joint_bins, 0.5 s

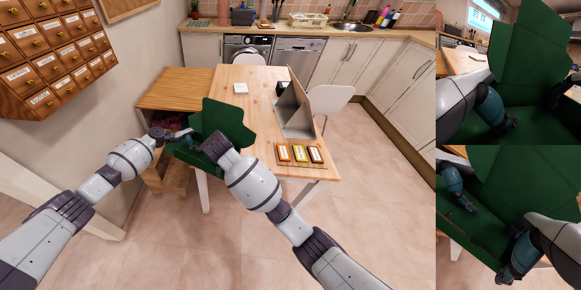R joints 51 12 -45 107 -2 -106 58, 647 9 792, -11 -5 -99, 95 -31 -9, 102, tips 21 -4 153, 30 119 155, 7 119 154. L joints 60 33 -43 67 120 -49 -32, 791 119 771, -20 -78 -59, -87 42 -26, 57, tips 21 -21 153, 29 -93 155, 5 -105 154. Torso joints 467. Base. Head 4 48. Camera 199 6 1425, 67 5 -74, 7 -100 0

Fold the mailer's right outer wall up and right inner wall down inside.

128 123 131 122 123 116 137 185 128 128 128 128 128 128 127 128 129 128 128 128 128 128 128 128 140 128 128 128 128 128 128 128 128 128 128 128 128 128 128 128
